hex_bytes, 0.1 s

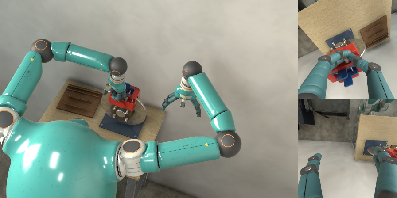R 275 1262 1014, 0 100 0, -98 0 21, 126, tips 0 -75 146, 12 74 147, -12 74 147. L 1 1348 1138, -1 98 19, -70 -14 70, 1, tips 0 10 145, 12 1 142, -12 -15 147. Base. Camera 1612, 8 76 64, 99 -11 0

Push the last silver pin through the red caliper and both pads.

80080080080080080000080080080080080080080080080081E7EB7EE800800800E1D8008477FE8007628188007B87FD800800800
